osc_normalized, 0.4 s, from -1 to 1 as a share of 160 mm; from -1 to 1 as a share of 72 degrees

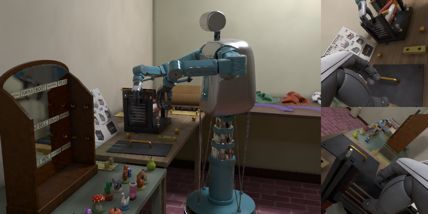R 536 10 181, -5 8 -100, 36 93 6, 15, tips 15 32 124, 23 62 126, 6 63 125. L 422 441 253, 0 0 -100, -50 87 0, 34, tips 15 -22 124, 24 -71 125, 6 -71 125. Base. Camera 601 2173 644, -9 -97 -22, -100 9 0

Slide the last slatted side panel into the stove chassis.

[-0.005, -0.173, 0.293, -0.011, 0.000, 0.000, 0.68, 0.000, 0.000, 0.000, 0.000, 0.000, 0.000, 0.000, 0.000, 0.000, 0.000, 0.000, 0.000, 0.000, 0.000, 0.000, 0.30, 0.000, 0.000, 0.000, 0.000, 0.000, 0.000, 0.000, 0.000, 0.000, 0.000, 0.000, 0.000]
